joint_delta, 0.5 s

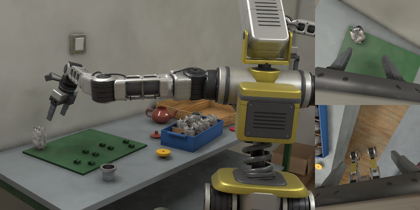R joints 125 36 -96 102 -59 98 -113, 384 -125 339, 0 0 -100, 0 -100 0, 110. L joints 102 108 -98 76 -110 73 39, 243 763 156, 15 39 -91, 94 -35 0, 74. Torso joints 379. Base. Camera -1279 243 619, 96 7 -25, 8 -100 4

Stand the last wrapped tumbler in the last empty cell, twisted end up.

L493419456266579423373500 B500500500
